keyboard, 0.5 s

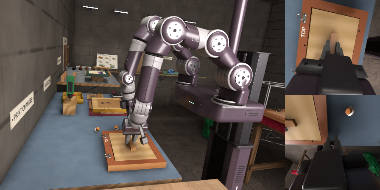R -18 362 970, 20 98 7, -46 3 89, 13. L -15 389 809, -14 85 51, 97 0 26, 19. Base. Camera 1310, 2 22 97, 100 -10 0

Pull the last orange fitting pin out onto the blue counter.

R> a32 f40 w32 i1 e6 x13 L> x19
